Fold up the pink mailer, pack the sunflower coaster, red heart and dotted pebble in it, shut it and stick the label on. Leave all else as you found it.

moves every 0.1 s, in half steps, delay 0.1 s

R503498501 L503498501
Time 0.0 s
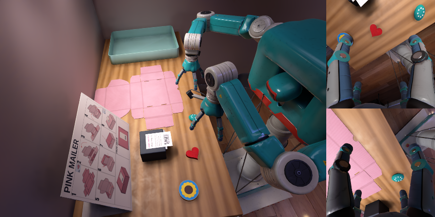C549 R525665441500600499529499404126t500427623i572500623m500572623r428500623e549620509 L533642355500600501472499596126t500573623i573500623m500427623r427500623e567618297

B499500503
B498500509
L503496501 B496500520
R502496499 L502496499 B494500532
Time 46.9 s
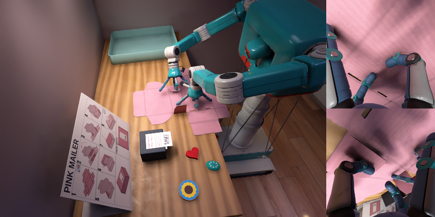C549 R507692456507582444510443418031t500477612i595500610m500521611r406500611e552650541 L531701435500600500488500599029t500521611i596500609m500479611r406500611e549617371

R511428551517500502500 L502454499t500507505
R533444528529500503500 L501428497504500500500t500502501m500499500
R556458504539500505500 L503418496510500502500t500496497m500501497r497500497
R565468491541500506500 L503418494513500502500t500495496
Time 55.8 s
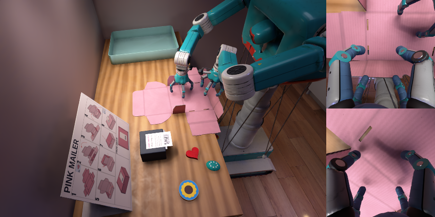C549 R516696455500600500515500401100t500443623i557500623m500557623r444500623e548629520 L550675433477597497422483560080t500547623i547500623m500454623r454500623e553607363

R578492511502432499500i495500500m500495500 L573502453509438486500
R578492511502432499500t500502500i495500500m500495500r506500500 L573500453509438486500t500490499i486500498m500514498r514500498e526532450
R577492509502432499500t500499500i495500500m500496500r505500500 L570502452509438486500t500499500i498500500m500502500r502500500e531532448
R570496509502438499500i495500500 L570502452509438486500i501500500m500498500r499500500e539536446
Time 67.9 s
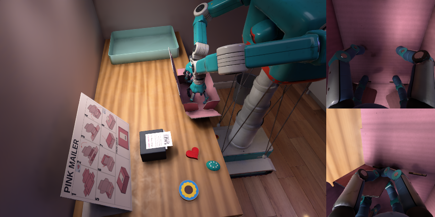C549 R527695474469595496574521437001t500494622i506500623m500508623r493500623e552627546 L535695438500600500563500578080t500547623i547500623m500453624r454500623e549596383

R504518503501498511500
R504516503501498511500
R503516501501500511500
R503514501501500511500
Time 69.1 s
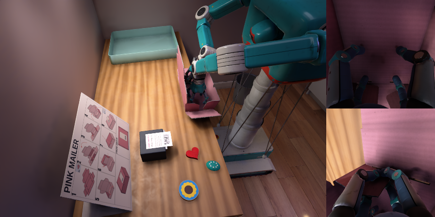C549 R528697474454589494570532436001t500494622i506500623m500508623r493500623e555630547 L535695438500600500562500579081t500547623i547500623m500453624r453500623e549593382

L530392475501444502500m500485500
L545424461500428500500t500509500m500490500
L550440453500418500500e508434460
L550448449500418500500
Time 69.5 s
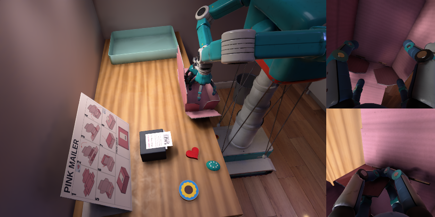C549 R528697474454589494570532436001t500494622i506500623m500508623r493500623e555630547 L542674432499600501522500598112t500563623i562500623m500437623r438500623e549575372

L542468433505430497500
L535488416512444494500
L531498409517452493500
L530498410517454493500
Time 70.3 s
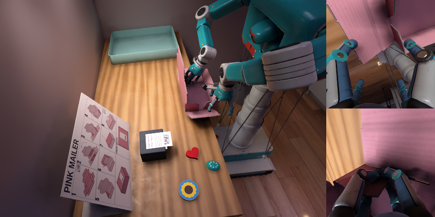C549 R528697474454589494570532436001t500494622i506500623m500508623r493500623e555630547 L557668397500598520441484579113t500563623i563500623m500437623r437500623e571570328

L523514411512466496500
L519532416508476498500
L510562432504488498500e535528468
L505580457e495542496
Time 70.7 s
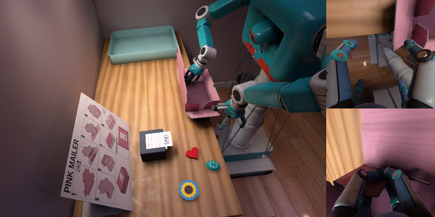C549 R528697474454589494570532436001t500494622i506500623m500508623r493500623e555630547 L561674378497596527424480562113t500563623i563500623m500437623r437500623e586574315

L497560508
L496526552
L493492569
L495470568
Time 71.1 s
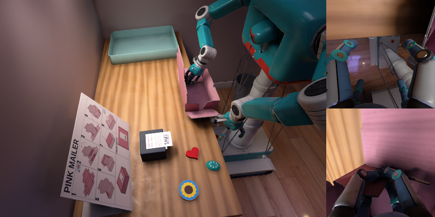C549 R528697474454589494570532436001t500494622i506500623m500508623r493500623e555630547 L561684384498596527424481562113t500563623i563500623m500437623r437500623e578582319

L494460566e466492529
L494460566499500503500e463490533
L492470567498500510500e464508535
Re500502496 L492482567498500522500e467528533
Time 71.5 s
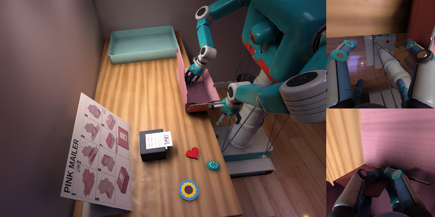C549 R528697474454589494570532436001t500494622i506500623m500508623r493500623e555630547 L560676397496596527424479562113t500563623i563500623m500437623r437500623e571581326

L497496558497500529500
L494502548499502532500
L494510539498502530500
L494516537499500528500
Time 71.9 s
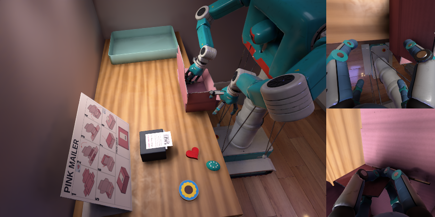C549 R528697474454589494570532436001t500494622i506500623m500508623r493500623e555630547 L558676409476594526430465563112t500562623i563500623m500437623r437500623e566593332

L494520532498500526500
L493522531499500523500t500502499
L495528525499500516500e491546530
L496532518498502510500t500504499
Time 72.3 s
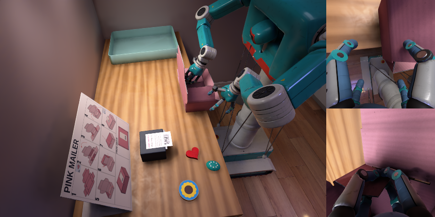C549 R528697474454589494570532436001t500494622i506500623m500508623r493500623e555630547 L557680415459588525437453562111t500562623i563500623m500437623r437500623e564605338

L497522508
Lt500502500
hold
Lt500500501
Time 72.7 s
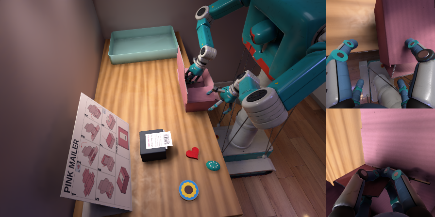C549 R528697474454589494570532436001t500494622i506500623m500508623r493500623e555630547 L556684417456586525439451562115t500565622i563500623m500437623r437500623e564608339

L500502500497498499500
L503502505497486499500
L508502511498474496500t500499501
L510502515498468496500t500498501
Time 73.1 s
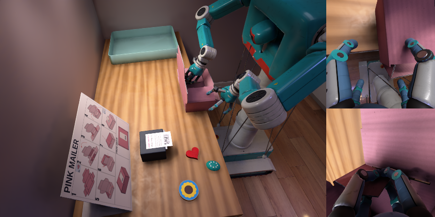C549 R528697474454589494570532436001t500494622i506500623m500508623r493500623e555630547 L557684418454586522435451558115t500566623i563500623m500437623r437500623e564612342

L510504515498468496500
L510504515498466496500e496536540
L507504514498466496500t500497500
L506504515498466496500
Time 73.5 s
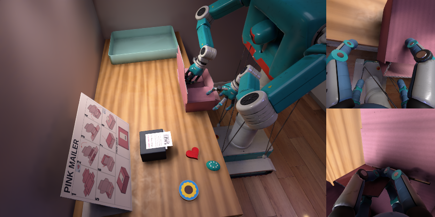C549 R528697474454589494570532436001t500494622i506500623m500508623r493500623e555630547 L559684421451587511422451539115t500566623i563500623m500437623r437500623e564620349

Rt500529474r540500455 L507504517498466496500
L504504516498468496500t500496501e493520547
L504504516498468496500e484504551
L502504517498468496500e482498552
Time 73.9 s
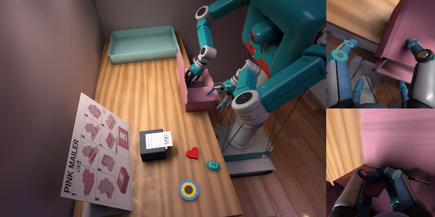C549 R528697474454589494570532436001t500494622i506500623m500508623r493500623e555630547 L560684425451587499414452518115t500565623i563500623m500437623r437500623e562625359

L500504518500466496500t500496501e486498550
L498502517500466496500t500495501e487496548
L498502517500468496500e488494542
L498508513505474493500t500495501e489486526
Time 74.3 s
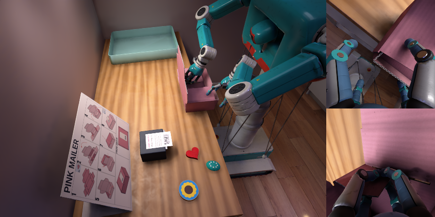C549 R528697474454589494570532436001t500494622i506500623m500508623r493500623e555630547 L561685429454588488412453495114t500564623i563500623m500437623r437500623e560625369

L497512508511482490500e492484506
L499514507514488488500r499500500e499494489
L499512507516488487500
L498510505518488486500t500495501
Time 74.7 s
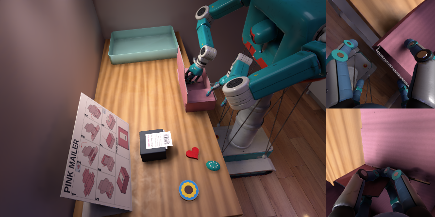C549 R528697474454589494570532436001t500494622i506500623m500508623r493500623e555630547 L561686432460591490411459480114t500564623i563500623m500437623r437500623e559623369

L498510505516492487500
L498506501509496491500
L499504498r498500499
L501504497501498497500r497500499
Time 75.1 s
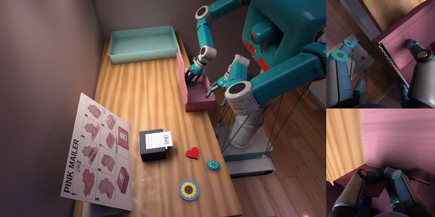C549 R528697474454589494570532436001t500494622i506500623m500508623r493500623e555630547 L560688433466594496410466473113t500564623i563500623m500437623r438500623e560624366

hold
L501502497
hold
R501504502t500516489i475500482m500476483r526500481 L501502493500508496500
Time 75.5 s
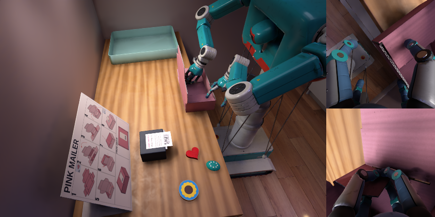C549 R528697474454589494570532436001t500494622i506500623m500508623r493500623e555630547 L560688433466594496410466472114t500564623i563500623m500437623r437500623e560625366

R501498502t500499500i499500500m500499500r501500500 L503502485497524495500t500495502r497500500
R500494500t500498500i501500500m500501500r499500500 L504500478496536493500
R500490500t500498500i503500500m500503500r498500500 L504500473495544491500r501500500
R500466500t500498499i503500499m500503499r497500499 L502500470494550492500t500496501
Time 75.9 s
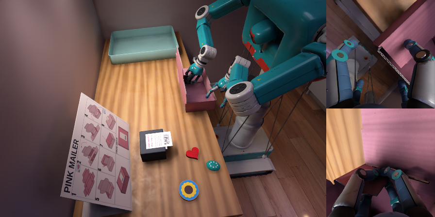C549 R528696474455589494570532436006t500491622i509500624m500510623r491500624e555630547 L561687430467594501406468490112t500563624i563500623m500437623r434500623e559620360

R500430500t500493500i509500499m500508499r491500499 L499500467492554493500e489448465
R505418493499500494500t500481500i519500499m500518499r481500499 L496500466491556491500t500497500e488442468
R515430481497500481500t500474500i525500499m500523500r474500499 L493498465491558491500e490442469
R525454466494498467500t500473500i527500500m500527500r473500500 L489498465490560494500t500498500e492442472
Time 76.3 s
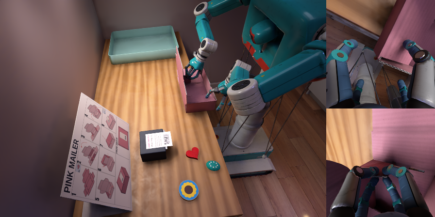C549 R529682473461592494572527436038t500474623i524500622m500525622r475500623e551623548 L560687423473596509411472535112t500562624i563500623m500437623r436500623e557609354

R537476449490498451500t500480501i523500501m500522501r478500501 L484498465489564497500t500498500e493440479
R540500447490498447500 L479496468487566498500t500499500e493438486
R534518453491498453500r493500500 L475496470485566497500e489436497
R524544469495498469500t500498500 L471494475481566499500e486436512
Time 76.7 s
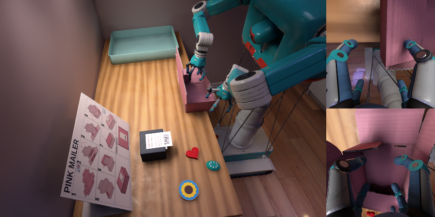C549 R537681462495599488577496437078t500454624i546500623m500546623r454500623e549623541 L556687417479597512438477575113t500563623i563500623m500437623r436500623e555595351

R511572487497500486500i501500500 L469492480479566502500e484440526
R504578500 L467490484477564508500e484444538
R501562502 L467490488478562509500
R501542502 L467492493482560509500
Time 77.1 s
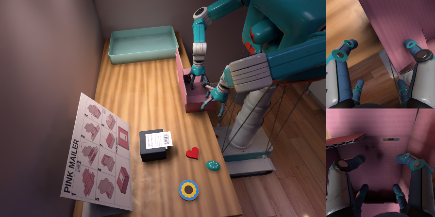C549 R539695461501599486577490437080t500453623i547500623m500547623r453500623e552631538 L550685414478597507476488596113t500563623i563500623m500437623r436500623e552584357

R500530500 L467494497490560507500t500498500
R500522500 L467498501495560503500e496466522
R501522502 L466500504497558499500e496466527
L468502508500556496500t500499501e497470524
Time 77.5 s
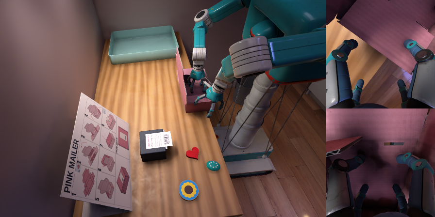C549 R539698460501599488577491437080t500453623i547500622m500547623r453500623e552631537 L543684414478597511521494598113t500563623i563500623m500437623r436500623e551576361

Ri499500502 L471504509501552493500e498482522
L475506508502546490500e497486524
L481506510502538486500e496490527
Ri499500503 L483506511502532486500e496510513
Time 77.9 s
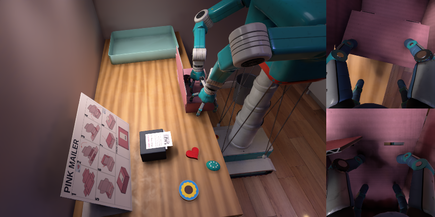C549 R539698460501599489577492436080t500453623i547500622m500547623r453500623e552631536 L537685416489598519554490583114t500564623i563500623m500437623r436500623e551572366

L487506509502522487500e498516496
L496504505501510493500t500497500
hold
hold
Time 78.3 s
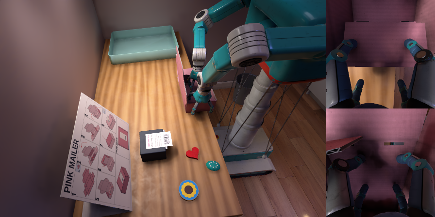C549 R539698460501599489577492436080t500453623i547500622m500547623r453500623e552631536 L535686417497598521564485575113t500563623i564500623m500437623r436500623e551574366

Ri498500503 Lt500497501i498500501r502500501
L504502498500498500500t500495500i494500500m500504499r506500500
L505502497502498499500m500504500e502508483
L506502499502500499500m500505500r505500500e503516476
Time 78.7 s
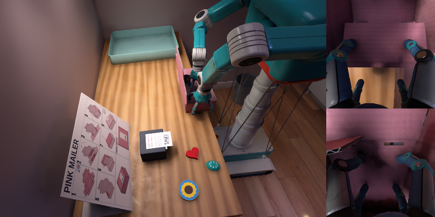C549 R539698460502599489577492437080t500453623i547500623m500547623r453500623e552631536 L536686418497598522564485575110t500562623i562500623m500439623r440500623e551575365

Ri498500503 L504504500502500499500t500496500i494500500m500506500r505500500e502516483
L506504503502498499500i493500501r505500500e501508493
L507502505502498499500t500496501i493500501m500505500r505500500
L507502505502500499500t500496501i493500501m500505500r505500500
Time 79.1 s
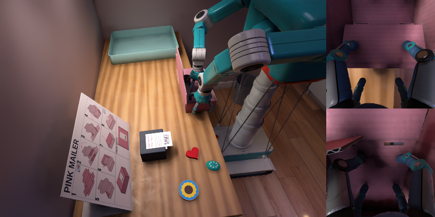C549 R539698460502599489577491437080t500453623i547500623m500547623r453500623e552631536 L536686418497597524564483575100t500559623i559500622m500445623r446500623e551576363

L507504505504500498500t500496500m500505500r505500500
Ri498500503 L505502506i494500500m500505500r505500500
L505502506502500499500t500497500i494500500m500505500r505500500
L505502506502500499500t500496500i494500500m500505500r505500500
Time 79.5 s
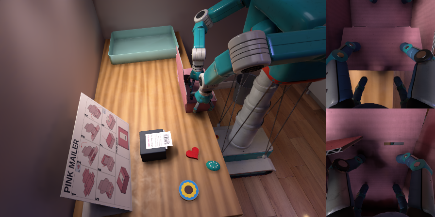C549 R539698460502599489577491437080t500453623i547500623m500547623r453500623e552631536 L537686419497596527564481574091t500555623i556500623m500450623r451500623e551577362

L507502505502498499500t500496500i493500500m500505500r505500500
L507502505502498499500t500496500i493500501m500505500r505500500
L505502506504500498500t500496500i493500501m500505500r505500500
L506502508504500498500t500496500m500505500r505500500
